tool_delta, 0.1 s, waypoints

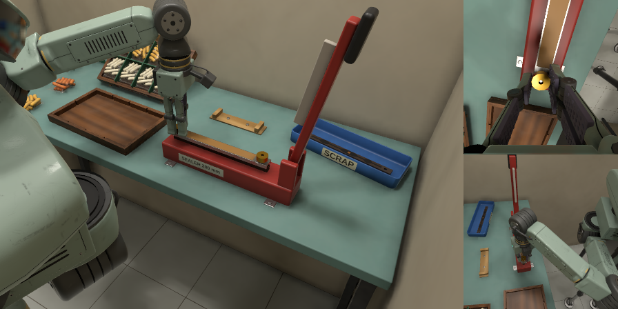R -107 485 696, 0 100 0, -28 0 -96, 24. Base. Camera 577, 2 64 77, 100 -3 0

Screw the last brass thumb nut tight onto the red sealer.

R499500500500500598490 B500500500
